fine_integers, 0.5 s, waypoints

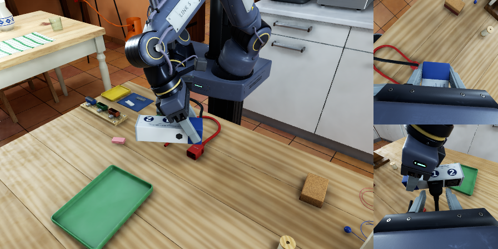R 512 207 156, 71 47 -53, 58 -81 6, 47. L 528 301 142, -22 39 -89, 81 58 5, 55. Camera 937 605 547, -62 -50 -60, -61 79 -2
51183,20701,15559,-24127,-8213,-13727,4651,52763,30138,14218,-12297,-24377,-3601,5478

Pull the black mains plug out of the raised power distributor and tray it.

52615,21636,14510,-24115,-8221,-13781,650,52801,30097,14318,-12334,-24431,-3500,4476
